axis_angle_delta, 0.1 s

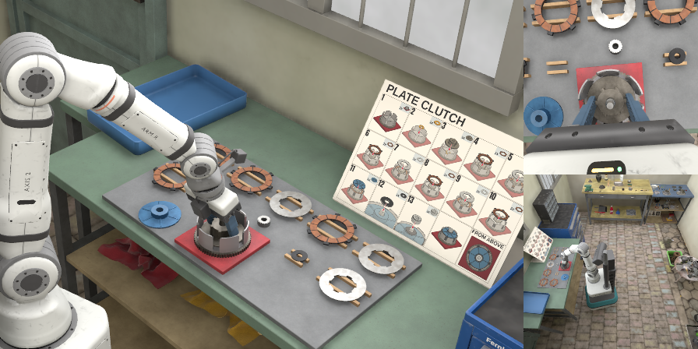R 404 -224 64, 32 -8 -94, -24 -97 0, 54. Base. Camera -766 -903 1176, 72 37 -59, 48 -87 5

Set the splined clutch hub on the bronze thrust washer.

position: -0.1 0.0 0.0; rotation: -0.12 -0.97 -0.23 0.1; gripper: 4.4
base: 0.0 0.0 0.0
